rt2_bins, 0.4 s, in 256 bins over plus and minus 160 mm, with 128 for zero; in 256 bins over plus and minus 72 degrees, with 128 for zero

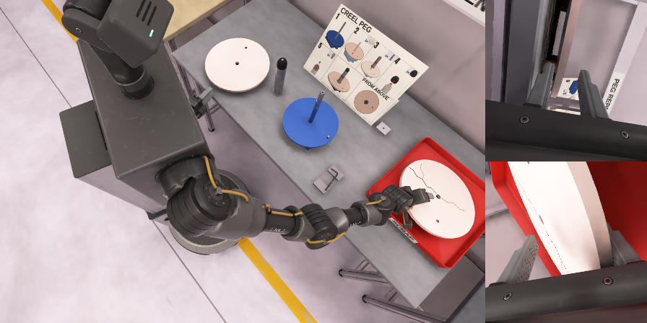R 773 -456 72, 73 -19 -66, -63 16 -76, 75. L 250 333 38, 88 47 0, 0 0 100, 30. Base. Camera 124 -399 1086, 11 33 -94, 91 -41 -3

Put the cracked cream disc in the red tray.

0 125 129 115 133 148 128 45 128 128 128 128 128 128 184 128 128 128
